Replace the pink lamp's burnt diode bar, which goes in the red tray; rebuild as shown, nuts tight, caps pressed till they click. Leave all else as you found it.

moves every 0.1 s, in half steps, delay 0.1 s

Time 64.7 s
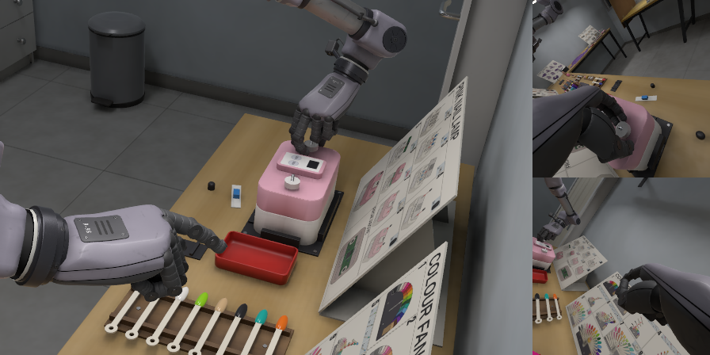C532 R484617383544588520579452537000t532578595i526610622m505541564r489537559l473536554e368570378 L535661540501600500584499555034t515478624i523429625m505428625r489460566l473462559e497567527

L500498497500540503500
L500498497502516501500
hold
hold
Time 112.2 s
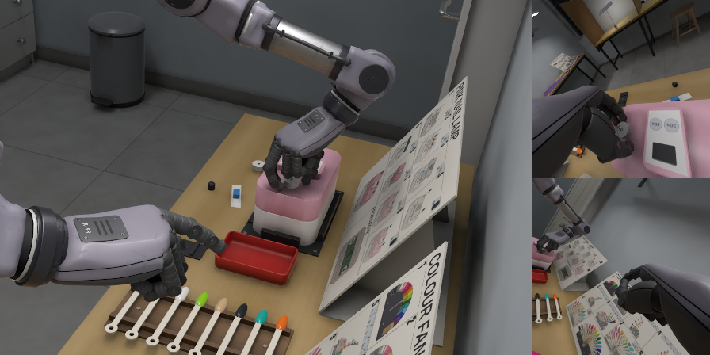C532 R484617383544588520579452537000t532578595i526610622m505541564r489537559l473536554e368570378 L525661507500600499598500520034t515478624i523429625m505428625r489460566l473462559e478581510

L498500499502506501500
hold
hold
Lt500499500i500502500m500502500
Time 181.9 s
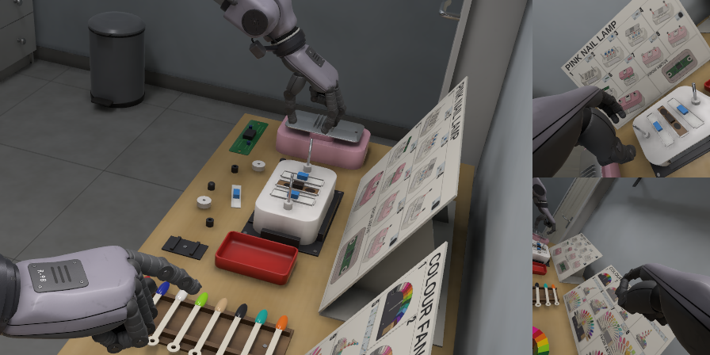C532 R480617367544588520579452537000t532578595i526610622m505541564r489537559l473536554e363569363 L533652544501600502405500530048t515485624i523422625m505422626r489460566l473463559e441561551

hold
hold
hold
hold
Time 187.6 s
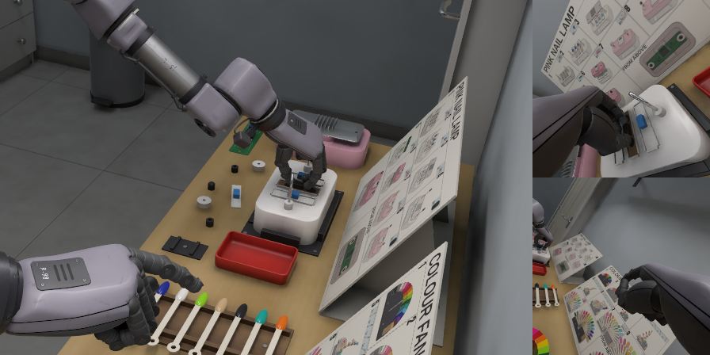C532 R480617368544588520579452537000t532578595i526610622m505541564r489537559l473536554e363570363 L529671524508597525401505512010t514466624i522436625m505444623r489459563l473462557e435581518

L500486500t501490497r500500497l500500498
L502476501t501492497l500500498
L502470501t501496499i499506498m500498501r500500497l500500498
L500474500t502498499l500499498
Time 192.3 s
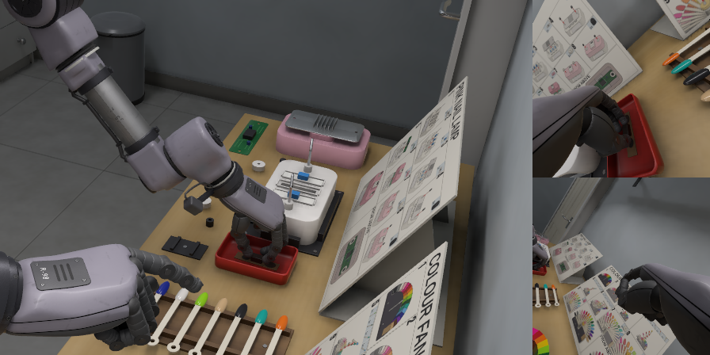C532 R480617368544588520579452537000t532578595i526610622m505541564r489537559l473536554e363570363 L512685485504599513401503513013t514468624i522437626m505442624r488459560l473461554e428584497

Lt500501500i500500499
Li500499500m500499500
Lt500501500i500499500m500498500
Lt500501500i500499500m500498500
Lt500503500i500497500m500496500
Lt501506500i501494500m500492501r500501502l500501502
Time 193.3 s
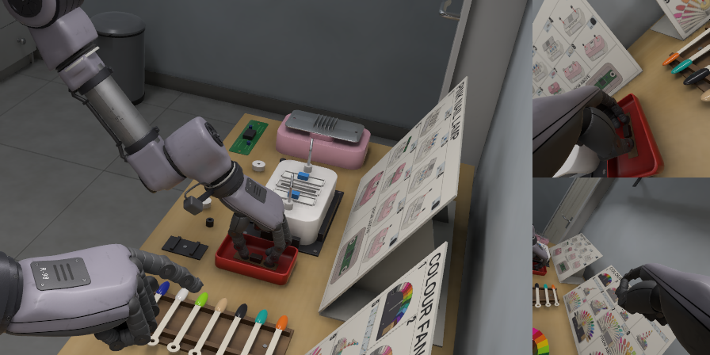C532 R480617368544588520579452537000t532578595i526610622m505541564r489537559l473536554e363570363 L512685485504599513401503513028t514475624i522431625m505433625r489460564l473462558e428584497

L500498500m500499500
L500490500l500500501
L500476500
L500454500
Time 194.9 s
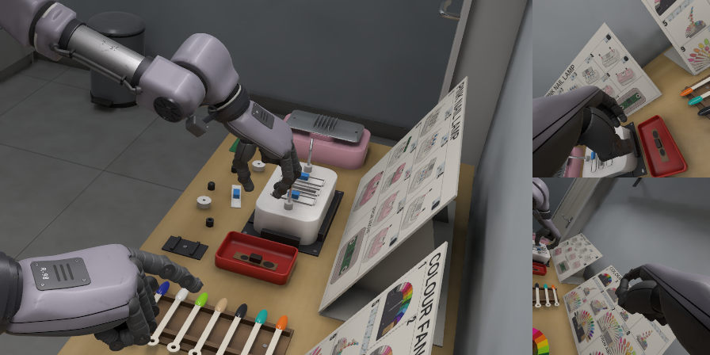C532 R480617368544588520579452537000t532578595i526610622m505541564r489537559l473536554e363570363 L512652485504599513401502513029t515476624i522431625m505431625r489460566l473462560e410579494

B500524500
B500536500
B500538500
B500528499
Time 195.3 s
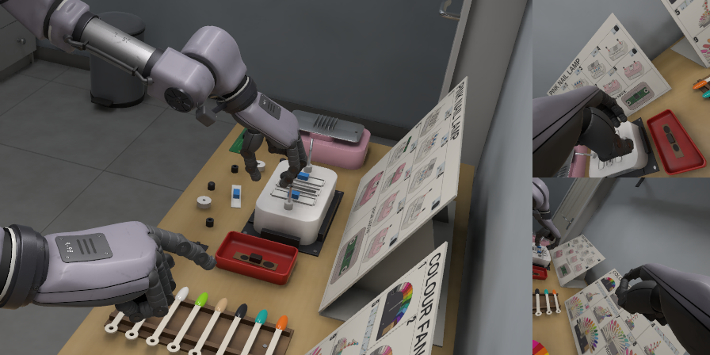C532 R484617381544588521579452537000t532578595i526610622m505541564r489537559l473536554e367570376 L516651498504599514401503513029t515476624i522431625m505431625r489460566l473462560e414579506

B500512499
hold
hold
hold
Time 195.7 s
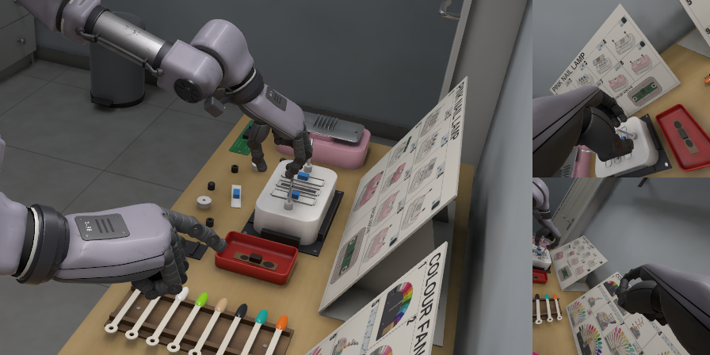C532 R484617383544588520579452537000t532578595i526610622m505541564r489537559l473536554e368570379 L517652500504599513401503513029t515476624i522431625m505431625r489460566l473462560e415579509

hold
hold
L500498500
L499490502500502500500
L497484505500506500500
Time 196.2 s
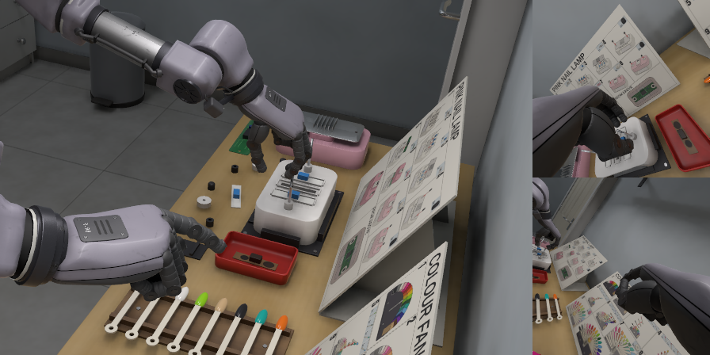C532 R485617383544588520579452537000t532578595i526610622m505541564r489537559l473536554e368570379 L517651500504599513401502513029t515476624i522431625m505431625r489460566l473462560e415579509

L494484515499518502500
L487494528496532502500
L481508543496550502500
L476524554495562504500
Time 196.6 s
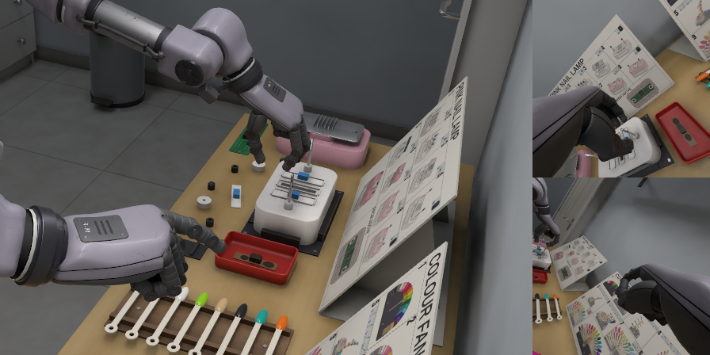C532 R484617383544588520579452537000t532578595i526610622m505541564r489537559l473536554e368569379 L514650506506599510407502536029t515476624i522431625m505431625r489460566l473462560e414577523

L474532560494570505500
L471536565494578505500
L471540568494582508500
L472542571496582509500
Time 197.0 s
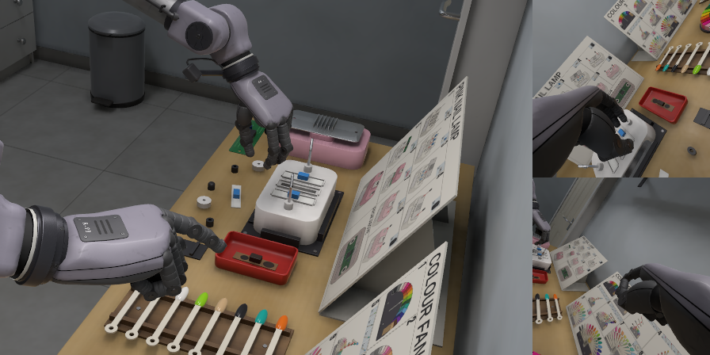C532 R484617383544588520579452537000t532578595i526610622m505541564r489537559l473536554e368570379 L509657517506600505435501576029t515476624i522431625m505431625r489460566l473462560e425568552

L474544567496580509500
L477550560497572508500
L482556549497560508500
L488562531498540506500
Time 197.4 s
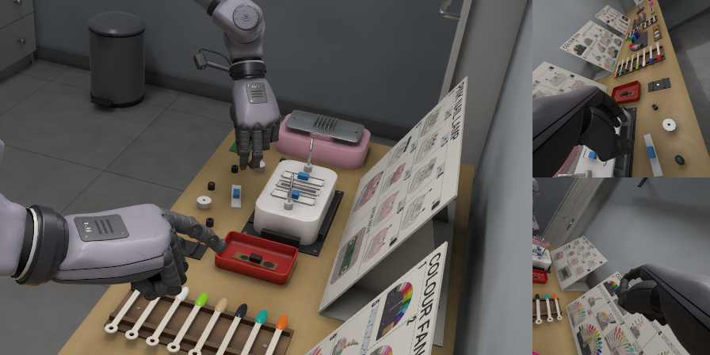C532 R485617383544588520579452537000t532578595i526610622m505541564r489537559l473536554e368570379 L503667531502600501485500599029t515476624i522431625m505431625r489460566l473462560e441568558

L492558514499520504500
L495544504500508503500
L499528502
L499516502
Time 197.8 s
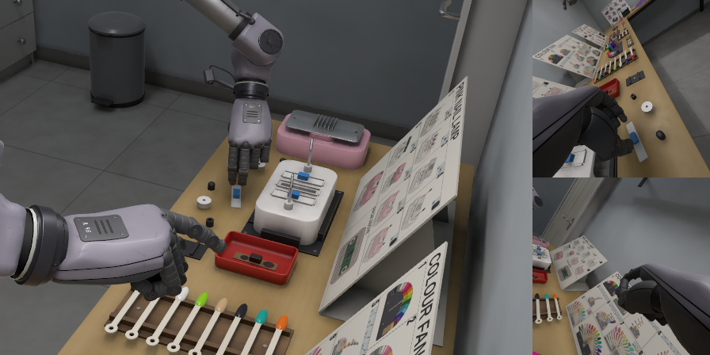C532 R485617383544588520579452537000t532578595i526610622m505541564r489537559l473536554e368570379 L502678534500600499499501600029t515476624i522431625m505431625r489460566l473462560e448573551

L500510500
hold
L500502500
hold
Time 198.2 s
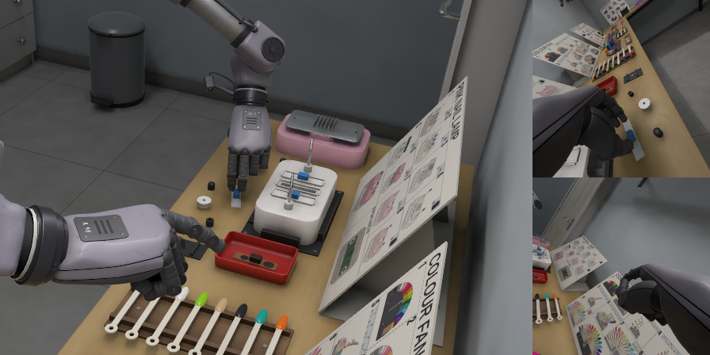C532 R485617383544588520579452537000t532578595i526610622m505541564r489537559l473536554e368570379 L502680534500600500499500600029t515476624i522431625m505431625r489460566l473462560e449574550

hold
hold
hold
hold
L500500497
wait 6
L502512501
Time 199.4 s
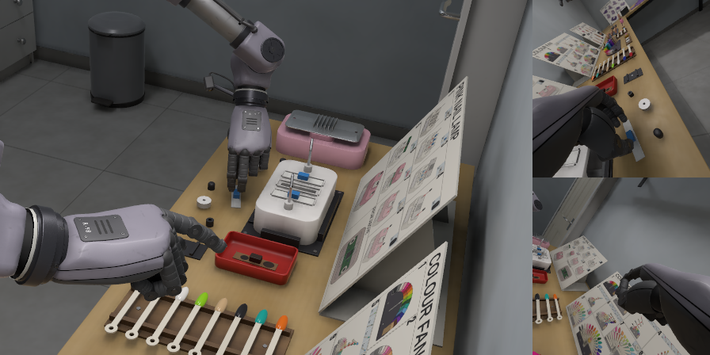C532 R485617383544588520579452537000t532578595i526610622m505541564r489537559l473536554e368570379 L501680534500600500499500600029t515476624i522431625m505431625r489460566l473462560e449574550

L500524503
L500528500
L500526500
L500516500
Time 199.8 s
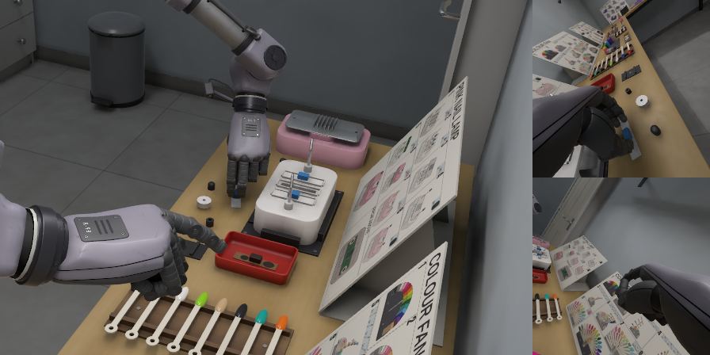C532 R485617383544588520579452537000t532578595i526610622m505541564r489537559l473536554e368570379 L501685534500600500499500600029t515476624i522431625m505431625r489460566l473462560e454576545

hold
Lt500499500
hold
Lt500498500i500501500m500501500
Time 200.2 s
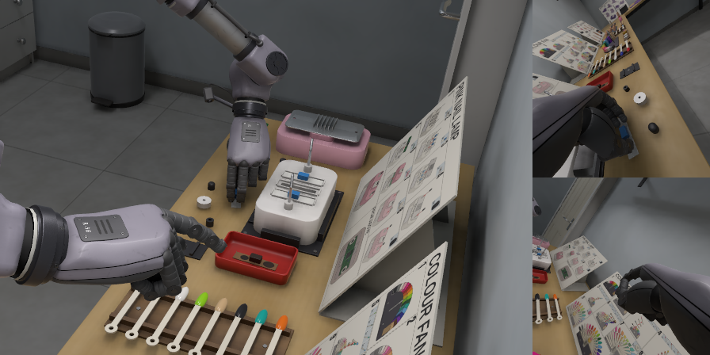C532 R485617383544588520579452537000t532578595i526610622m505541564r489537559l473536554e368570379 L502686534500600500499500600028t515475624i522431625m505432625r489460566l473462560e454576545

Lt500495500i500505500m500505500
Lt500492500i499508500m500508500
Lt500490500i499510500m500510500
Lt500498499i500500499m500500499
Lt501496498i500499499m500500498r500500498l500500498
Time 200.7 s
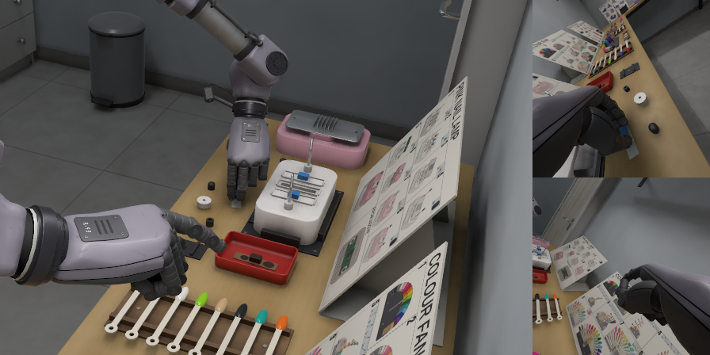C532 R485617383544588520579452537000t532578595i526610622m505541564r489537559l473536554e368570379 L501686534500600500499500600017t515469624i522437625m505437625r489460566l473462560e454576545

Lt501491496i500501498m500502497r500500497
Lt501492497r500500497l500500497
Lt500493498i500505499m500505499r500500497
Lt499498500i500502500m500504499r500500497l500500498
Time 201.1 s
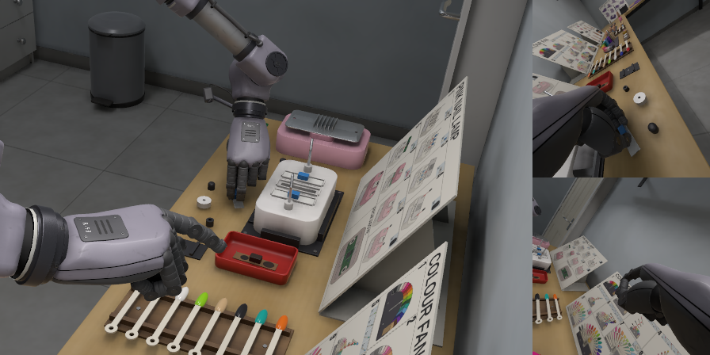C532 R485617383544588520579452537000t532578595i526610622m505541564r489537559l473536554e368570379 L501686534500600500499500600013t516466623i522438624m505436624r489460562l473462557e454576545

Lr500500497l500500498
Lt499497499m500504499r500499497l500500498
Lt500495499r500499497l500500498
hold
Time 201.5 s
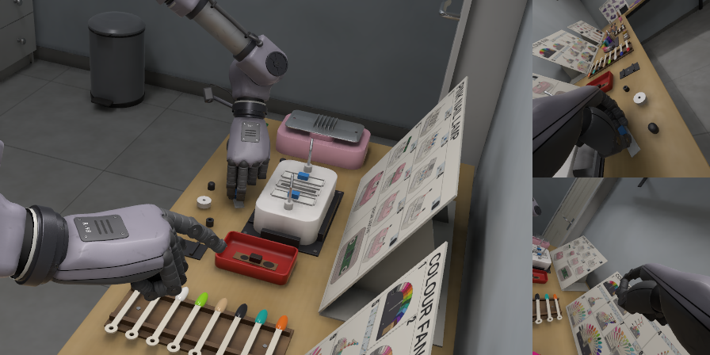C532 R485617383544588520579452537000t532578595i526610622m505541564r489537559l473536554e368570379 L501686534500600500499500600014t515467623i522439624m505437625r488459558l473462554e454576545

L500490500r500499498l500499498
L502476501
L500456503
L502436501500496500500
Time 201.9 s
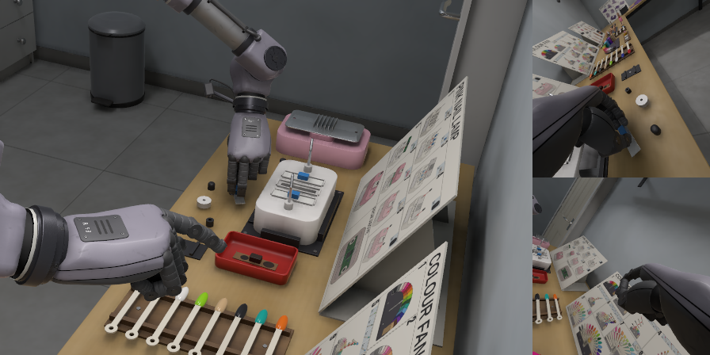C532 R485617383544588520579452537000t532578595i526610622m505541564r489537559l473536554e368570379 L502679534500600500499500600014t516467624i522439624m505437625r488458556l473461552e450574549

L507422497499488502500i500501500m500505499r500499500l500499499
L517416493498478503500t499494498i500502500
L531426488495464507500t500492498m500506498
L540442485494450508500
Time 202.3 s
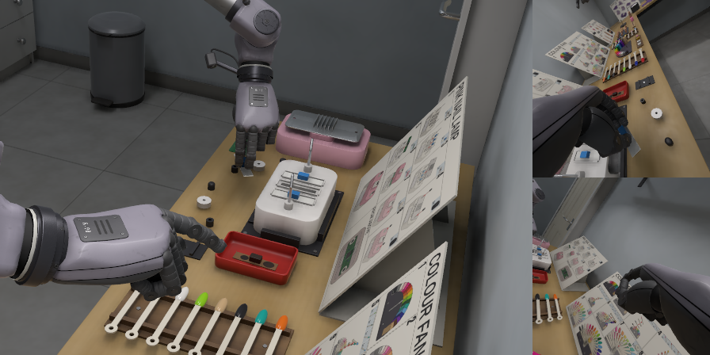C532 R485617383544588520579452537000t532578595i526610622m505541564r489537559l473536554e368569379 L506662532496600498478501598013t515466624i522440625m505437625r488457556l472460551e442566561

L550464482491436509500i500502499m500507497
L560476481489424509500t500492497i500503499
L567484479484416508500t499492498
L568488477484414506500
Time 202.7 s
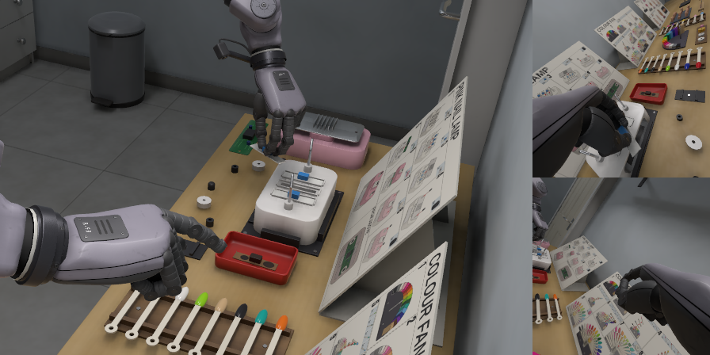C532 R485617383544588520579452537000t532578595i526610622m505541564r489537559l473536554e368570379 L517658528493599488435504576012t515466623i522441624m505437625r488457556l472460551e441565562

L561492480486420502500
L550498482487434501500t500491497i500500501m500507497
L534516487491456499500
L520534492497472498500
